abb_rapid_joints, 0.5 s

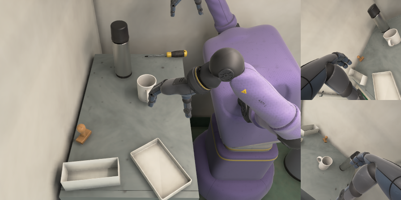R joints 165 1 -71 65 102 -115 70, 414 17 343, 0 0 -100, 100 0 0, 83, tips 17 -11 104, 26 92 107, 7 92 107. L joints 16 125 41 77 123 -87 -13, 491 442 299, 14 14 -98, -92 39 -7, 83, tips 17 11 104, 26 -92 107, 7 -92 107. Torso joints 133. Camera 538 890 814, 1 -68 -74, -100 -1 0
T_ROB_R: MoveAbsJ [165.4,1.3,-71.1,65.3,101.9,-115.4,70.1], vmax, fine, tool0;
T_ROB_R: g_MoveTo 82.6;
T_ROB_R: Set_thumb [16.7,-10.8,104.2];
T_ROB_R: Set_index [26.3,91.7,106.6];
T_ROB_R: Set_middle [7.2,91.7,106.6];
T_ROB_L: MoveAbsJ [16.3,125.4,41.0,77.3,122.8,-86.5,-12.6], vmax, fine, tool0;
T_ROB_L: g_MoveTo 82.6;
T_ROB_L: Set_thumb [16.8,10.8,104.2];
T_ROB_L: Set_index [26.3,-91.8,106.6];
T_ROB_L: Set_middle [7.2,-91.8,106.6];
Set_torso [132.9];

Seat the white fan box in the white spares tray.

T_ROB_L: MoveAbsJ [-2.0,122.6,45.5,72.5,125.3,-72.7,-41.3], vmax, fine, tool0;
